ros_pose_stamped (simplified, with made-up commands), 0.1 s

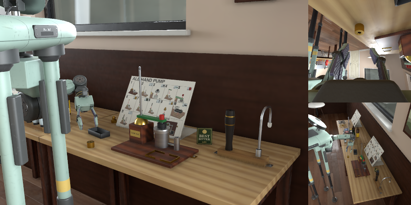R 530 -63 104, -65 -40 -64, 53 -85 0, 58. Base. Camera -782 -620 522, 96 18 -23, 18 -98 -2
pose: {position: {x: 0.5305, y: -0.0626, z: 0.1036}, orientation: {x: 0.871, y: 0.249, z: -0.407, w: 0.116}}
gripper: {position: 0.0578}
base: {forward: 0.0000, left: 0.0000, turn_left: 0.000}

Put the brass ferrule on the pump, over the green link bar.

pose: {position: {x: 0.5232, y: -0.0659, z: 0.0812}, orientation: {x: 0.872, y: 0.249, z: -0.406, w: 0.116}}
base: {forward: -0.0002, left: -0.0001, turn_left: 0.000}
